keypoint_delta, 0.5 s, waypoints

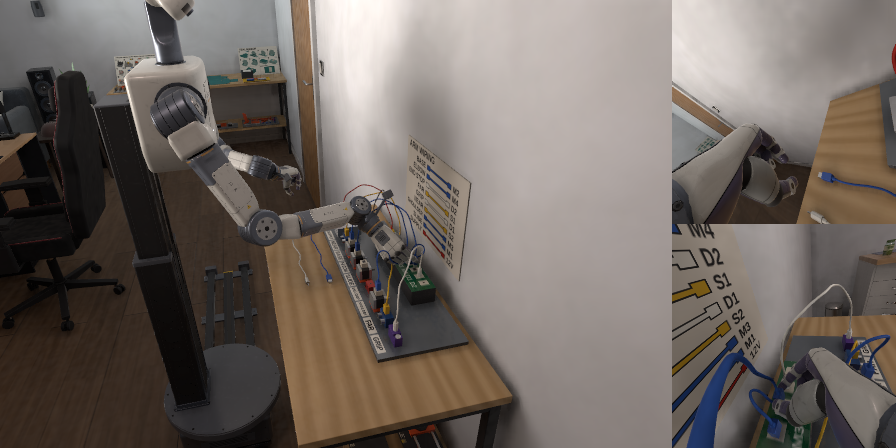R 208 741 1131, 70 70 14, 18 2 -98, 5, tips 13 32 125, 16 59 126, 7 45 62, -10 43 56, -22 42 51. L -185 698 1562, 13 94 32, -57 33 -75, 12, tips 16 -28 124, 16 -66 125, 6 -44 74, -10 -40 66, -22 -39 59. Base. Camera 850, -2 48 88, 100 4 0

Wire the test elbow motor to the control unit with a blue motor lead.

R499510500504499495501499504t503514496i502485495m500500500r500500500l501499501 L500500500497502497502499504t500500500i501500500m500500500r500500500l501500500
